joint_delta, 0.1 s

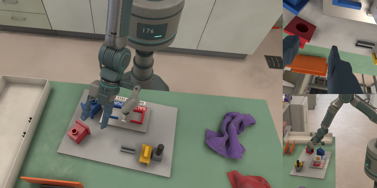R joints 19 51 105 17 -8 -13, 650 -221 101, 48 -20 -86, 39 92 0, 59. Torso joints 313. Camera 970 -149 760, -56 9 -83, 6 100 7

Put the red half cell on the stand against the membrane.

R501501499518497487500
